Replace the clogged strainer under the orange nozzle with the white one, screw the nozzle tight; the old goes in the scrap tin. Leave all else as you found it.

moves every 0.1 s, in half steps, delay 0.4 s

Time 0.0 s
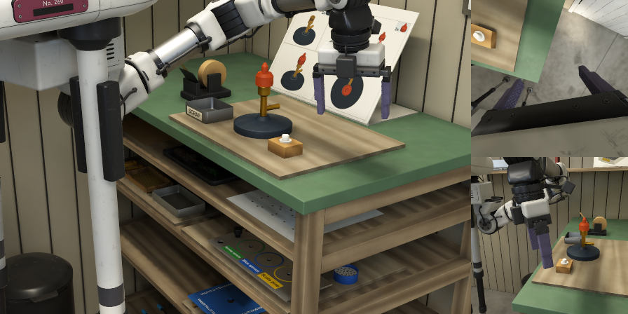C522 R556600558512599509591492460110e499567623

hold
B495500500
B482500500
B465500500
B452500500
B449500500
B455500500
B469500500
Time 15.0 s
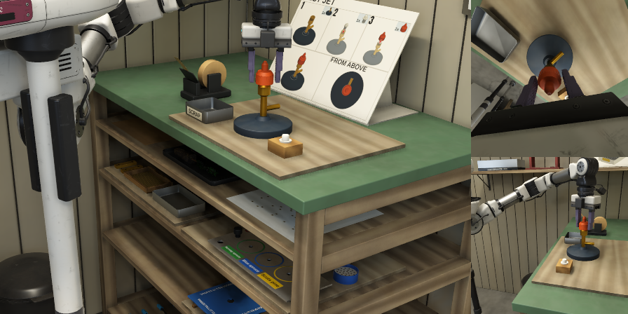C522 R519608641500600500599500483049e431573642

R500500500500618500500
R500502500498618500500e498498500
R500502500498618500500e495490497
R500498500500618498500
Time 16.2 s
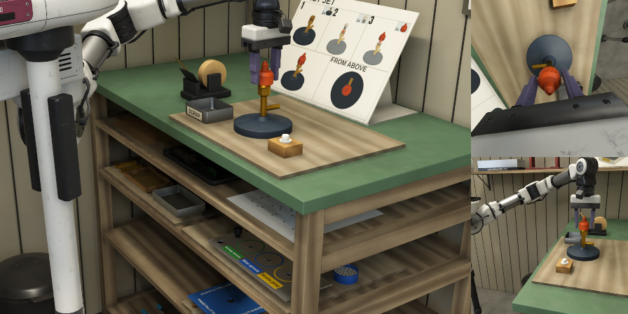C522 R519608641500600500417500445049e432576643

R500498500500618500500
R500498500498618500500
R500500500498618500500e504508503
R500502500500612500460e498492498
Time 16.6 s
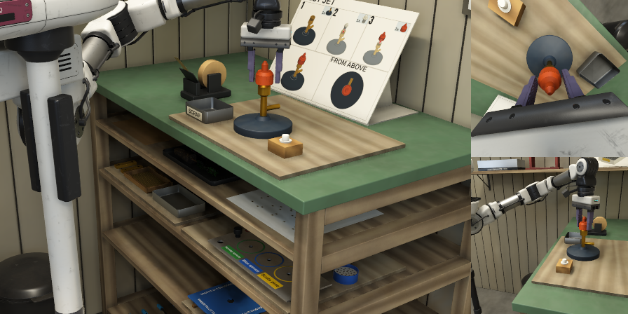C522 R519608642500600500403500524049e432576643

R500500500500578500460
R500500500500540500460
R500500500500514500460
R500500500500504500490
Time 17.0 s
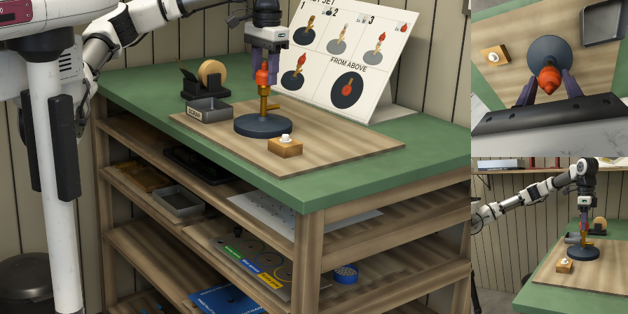C522 R519608642500600499453501588049e433578643

R500500500500500500490
R500500500500498500490
hold
hold
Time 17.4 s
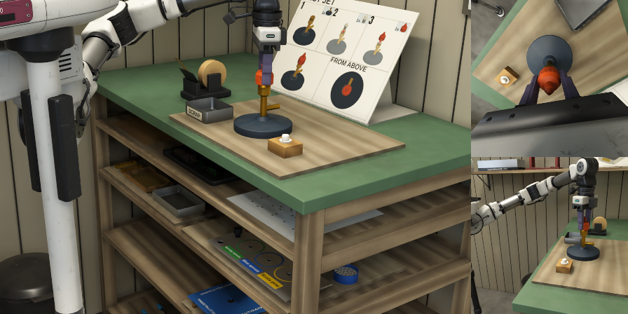C522 R519608642500600500488500599040e433577643

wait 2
R500500500500454500500
R500500500502408500500
R500500500502384500500
R500500500502382500500
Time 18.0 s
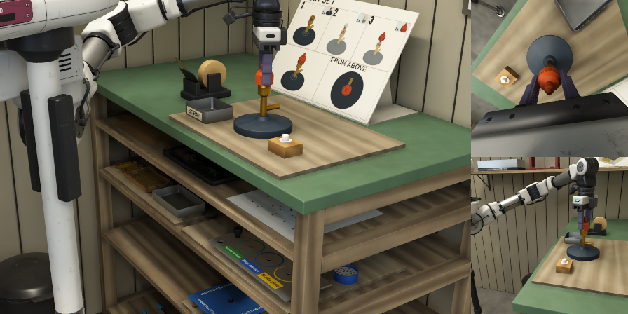C522 R519608642500600500488500599040e433577643

R500500500502380500500
R500500500502380502500
R500500500502382502500
R500500500502382502500
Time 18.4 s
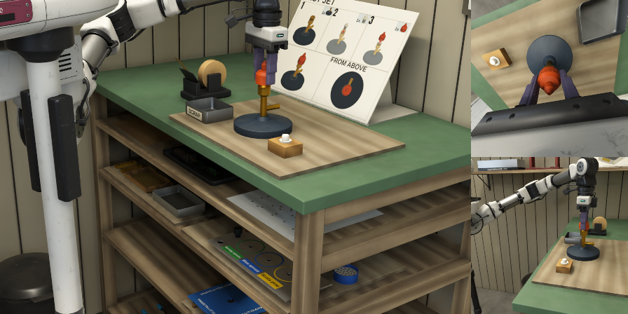C522 R519608642500600500441500581040e432574642

R500500500502382502500e499486494
R500500500502380502500
R500500500500380502500e504502501
R500500500500382502500
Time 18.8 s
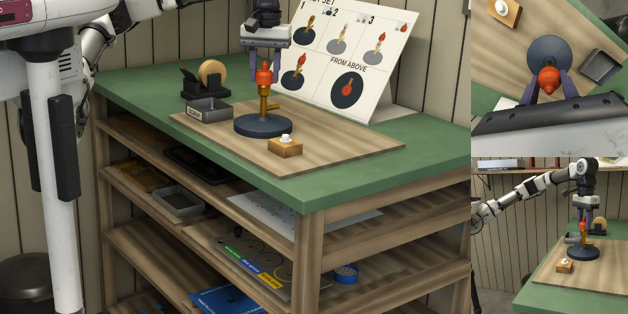C522 R519608642501600500401501510040e430569640

R500500500500382502500e504506503
R500500500500382502500e504504501
R500500500500380502500e502500498
R500500500500380502500e502502500
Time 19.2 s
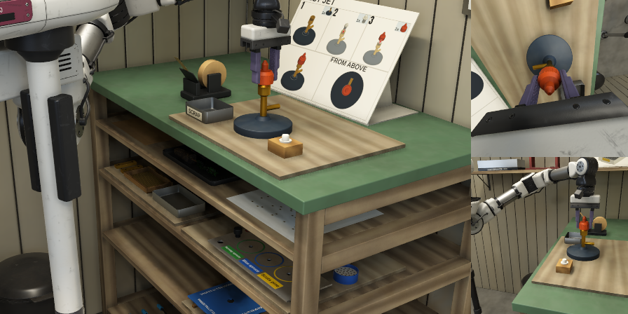C522 R519608642501600500433500426040e430566639

R500500500500380502500
R500500500500382500500e502504502
R500500500500382500500
R500500500500382500500e502506502
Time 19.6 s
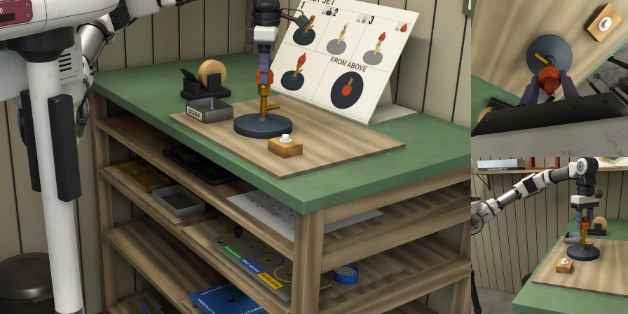C522 R519608642500600500500500400040e430566639

R500500500502380500500e502502500
R500500500500380502500e502500500
R500500500500382502500e502500500
R500500500502382502500
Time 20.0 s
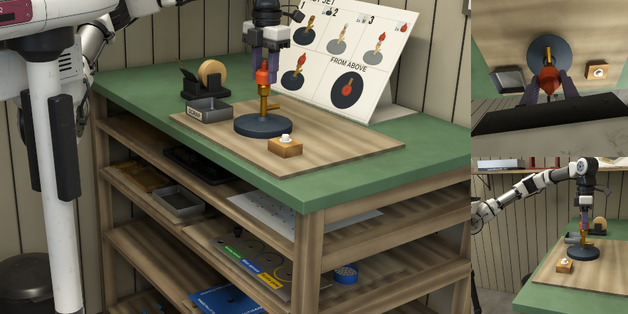C522 R519607642500600500574500433040e430566639

R500500500502382502500e504504501
R500500500502380502500
R500500500500380502500e501490494
R500500500500388502510
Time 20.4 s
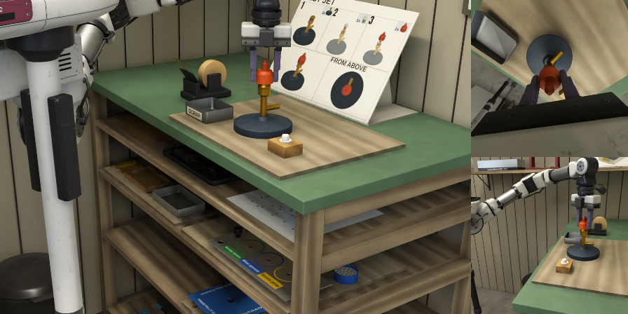C522 R519607642500600500600500510040e430566639

R500500500500422502509
R500500500500460502500
R500500500500486502500
hold
